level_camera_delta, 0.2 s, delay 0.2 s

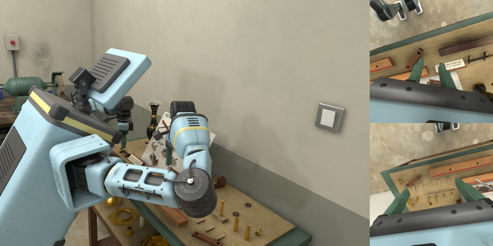R 9 451 889, 0 100 0, -60 0 80, 110. L -266 546 1301, 0 100 -1, -13 1 99, 36. Base. Camera 1487, 2 30 95, 100 -7 0

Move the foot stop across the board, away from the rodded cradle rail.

R500500500500500500500 L546548464499531500500 B500500500
